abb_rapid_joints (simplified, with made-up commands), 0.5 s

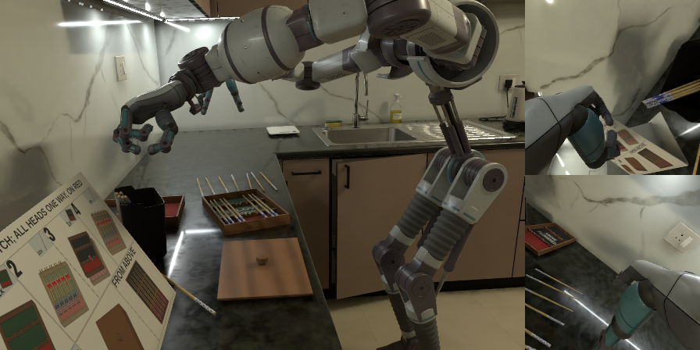R joints 74 65 -40 121 -124 82 -135, 676 -331 1067, 0 0 -100, 100 0 0, 119, tips 21 -14 152, 30 130 154, 6 130 154. L joints 131 45 -120 87 38 -73 49, 905 454 1089, 7 71 -70, -99 -6 -16, 2, tips 24 -42 134, 27 -75 136, 9 -54 93. Torso joints 470. Base. Camera 814 1361 1284, -16 -95 -28, -98 18 -4
T_ROB_R: MoveAbsJ [73.9,65.4,-40.0,120.9,-124.1,82.4,-135.4], v10, fine, tool0;
T_ROB_R: g_MoveTo 119.0;
T_ROB_R: Set_thumb [21.3,-13.6,151.9];
T_ROB_R: Set_index [29.9,129.7,153.6];
T_ROB_R: Set_middle [5.7,130.4,154.5];
T_ROB_L: MoveAbsJ [131.2,45.5,-120.4,87.4,37.7,-73.1,49.1], v10, fine, tool0;
T_ROB_L: g_MoveTo 2.1;
T_ROB_L: Set_thumb [24.1,-41.9,133.6];
T_ROB_L: Set_index [26.7,-74.6,135.5];
T_ROB_L: Set_middle [8.9,-54.2,92.6];
Set_torso [470.4];
Set_base [0.0,0.0,0.0];

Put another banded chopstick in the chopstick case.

T_ROB_R: MoveAbsJ [74.1,65.4,-39.9,120.9,-123.9,82.4,-135.5], v10, fine, tool0;
T_ROB_R: Set_index [30.0,129.5,153.6];
T_ROB_R: Set_middle [5.7,130.2,154.5];
T_ROB_L: MoveAbsJ [127.4,37.1,-119.1,77.7,46.6,-77.7,47.5], v150, fine, tool0;
T_ROB_L: g_MoveTo 2.2;
T_ROB_L: Set_thumb [24.1,-42.0,133.7];
T_ROB_L: Set_middle [8.8,-54.3,92.8];
Set_torso [469.0];
Set_base [0.0,-0.2,0.0];
